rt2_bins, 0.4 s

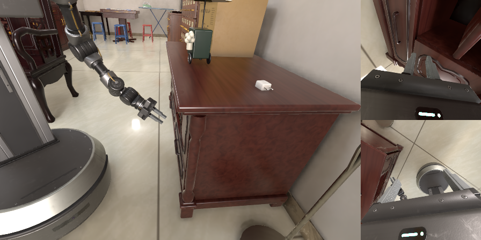R 493 93 772, 0 0 -100, 0 -100 0, 110. L 285 510 236, 80 35 -49, 38 34 86, 26. Camera 809 -21 720, -51 67 -55, 77 63 5

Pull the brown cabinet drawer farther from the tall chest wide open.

0 128 128 128 128 128 128 0 127 129 125 129 127 132 194
